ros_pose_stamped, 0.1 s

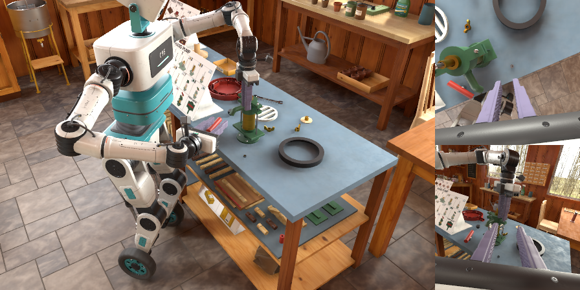R 443 -219 338, 16 98 -14, 99 -16 0, 40. L 471 69 251, 1 0 -100, 58 -81 0, 24. Base. Camera 785 -1251 1037, -26 77 -59, 95 31 -1
right_pose: {position: {x: 0.4434, y: -0.2191, z: 0.3379}, orientation: {x: -0.575, y: -0.490, z: -0.501, w: 0.423}}
right_gripper: {position: 0.0399}
left_pose: {position: {x: 0.4707, y: 0.0690, z: 0.2510}, orientation: {x: 0.952, y: 0.306, z: 0.003, w: 0.001}}
left_gripper: {position: 0.0240}
base: {forward: 0.0000, left: 0.0000, turn_left: 0.000}

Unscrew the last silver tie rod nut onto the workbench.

right_pose: {position: {x: 0.4434, y: -0.2190, z: 0.3375}, orientation: {x: -0.575, y: -0.489, z: -0.501, w: 0.422}}
left_pose: {position: {x: 0.4661, y: 0.0817, z: 0.2766}, orientation: {x: 0.985, y: 0.175, z: 0.000, w: -0.001}}
left_gripper: {position: 0.0300}
